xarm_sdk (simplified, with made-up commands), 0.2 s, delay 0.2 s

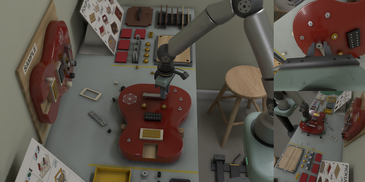R 465 -184 88, 0 0 -100, 36 93 0, 28. Base. Camera 458 931 1207, 8 -70 -70, -100 -10 -2
arm.set_servo_cartesian([465.1, -184.0, 87.6, -179.8, -0.2, 159.0])
arm.set_gripper_position(219)
base.move(0.0, 0.0, 0.0)

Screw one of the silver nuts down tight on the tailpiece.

arm.set_servo_cartesian([465.1, -184.3, 87.9, -179.8, -0.2, 159.0])
arm.set_gripper_position(2)
